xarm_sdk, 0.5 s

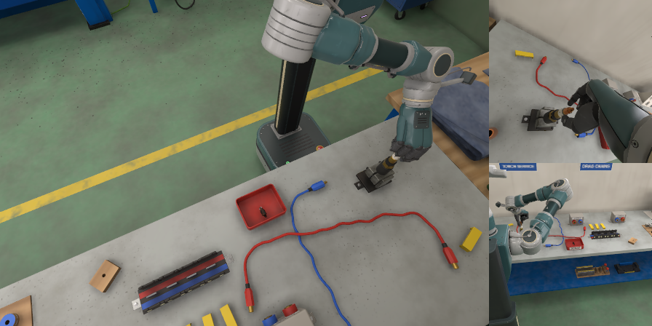R 527 -95 1004, 0 -1 -100, 92 -39 0, 12, tips 16 28 124, 15 66 125, 6 44 74, -10 40 66, -21 39 59. Base. Camera 669 -594 1608, -43 16 -89, 42 91 -3
arm.set_servo_cartesian([526.7, -95.4, 1003.7, 179.8, 0.7, 67.3])
arm.set_gripper_position(108)
arm.move_thumb(15.6, 28.0, 124.2)
arm.move_index(15.4, 66.4, 125.1)
arm.move_middle(6.2, 43.9, 73.9)
arm.move_ring(-10.3, 40.0, 66.0)
arm.move_little(-21.2, 39.4, 59.3)
base.move(0.0, 0.0, 0.0)

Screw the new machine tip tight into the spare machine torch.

arm.set_servo_cartesian([529.1, -94.5, 1003.6, 180.3, 0.5, 121.1])
arm.set_gripper_position(110)
arm.move_thumb(16.3, 27.3, 124.2)
arm.move_index(15.4, 66.5, 125.0)
arm.move_middle(6.1, 44.1, 74.1)
arm.move_ring(-9.6, 39.4, 65.4)
arm.move_little(-21.2, 39.3, 59.1)
base.move(0.0, -0.1, 0.0)
